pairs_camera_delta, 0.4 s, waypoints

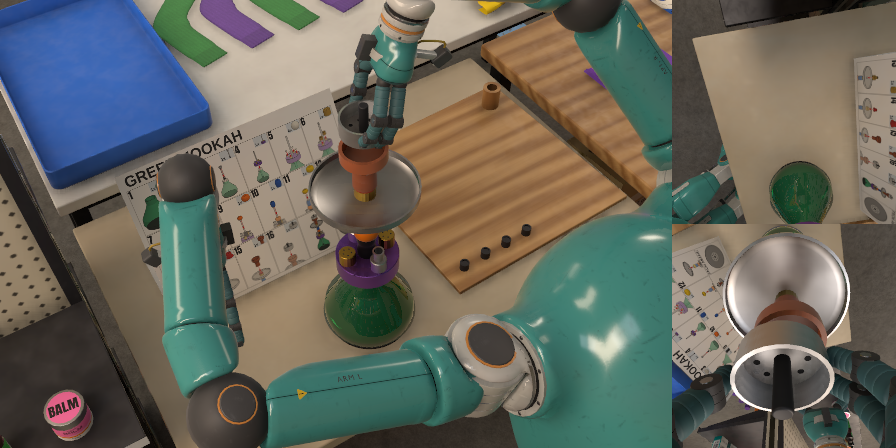R 40 -145 1113, -27 68 68, 26 73 -63, 65, tips 0 -43 145, 12 39 147, -12 38 147. L -177 98 1186, 5 64 76, -31 -72 63, 126, tips 0 102 126, 12 -100 130, -12 -103 128. Base. Camera 1231, -5 -64 -76

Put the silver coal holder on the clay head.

R: position x=-2 y=+7 z=-1 rotation rx=-0.4 ry=-0.2 rz=+0.1 grip=-15 thumb thumb_x=+0 thumb_y=+14 thumb_z=-1 index index_x=+0 index_y=-12 index_z=-1 middle middle_x=+0 middle_y=-12 middle_z=-1 | L: position x=+0 y=+0 z=+0 thumb thumb_x=+0 thumb_y=+0 thumb_z=+0 index index_x=+0 index_y=-1 index_z=-1 middle middle_x=+0 middle_y=+0 middle_z=+0 | base forward=+0 left=+0 turn_left=+0.0
